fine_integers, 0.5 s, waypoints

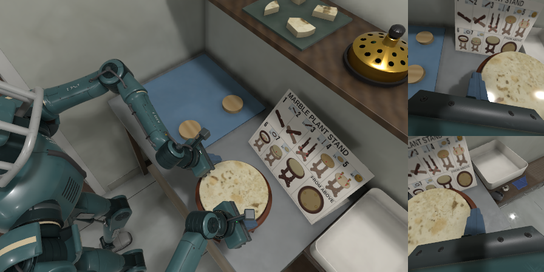R 563 -322 264, 70 -6 -71, -4 -100 4, 0. L 559 -94 263, 71 5 -70, 4 -100 -3, 0. Base. Camera 348 -496 1073, 21 51 -83, 92 -39 -1
56343,-32200,26367,28593,-320,11685,0,55897,-9425,26342,-28570,-398,-11919,0,0,0,0

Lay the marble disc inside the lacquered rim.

56231,-30414,25367,29025,111,11841,26,55457,-10976,25342,-29127,-73,-12079,5,34,18,4
